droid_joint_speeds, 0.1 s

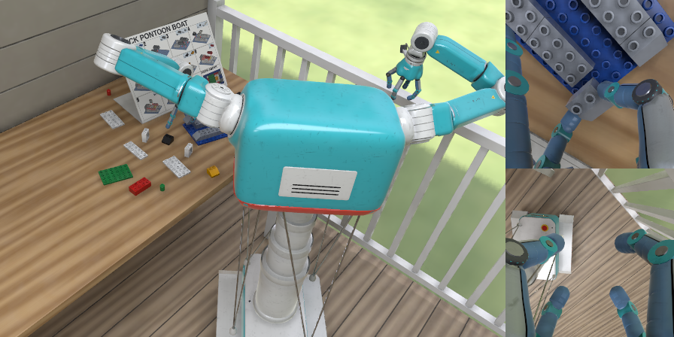R joints 56 85 -22 133 -75 104 14, 333 -328 273, 12 1 -99, -64 -77 -9, 62, tips 0 -38 123, 38 0 123, 0 37 123, -38 0 123. L joints 80 88 -102 119 -91 48 -104, 391 369 54, 11 -15 -98, -86 -52 -1, 25, tips 0 18 122, 81 0 120, 0 -20 122, -85 0 117. Torso joints 392. Base. Camera -1004 267 1134, 73 -8 -68, -1 -99 10

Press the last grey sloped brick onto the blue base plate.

[-0.06, 0.00, -0.01, 0.02, -0.05, -0.04, -0.01, 0.51, 0.000, 0.000, 0.000, 0.000, 0.000, 0.000, 0.000, 0.000, 0.000, 0.000, 0.000, 0.000, 0.05, -0.10, -0.25, -0.07, 0.05, -0.25, -0.14, 0.92, 0.000, 0.000, 0.000, 0.000, 0.000, 0.000, 0.000, 0.000, 0.000, 0.000, 0.000, 0.000, 0.018, 0.000, 0.000, 0.00]
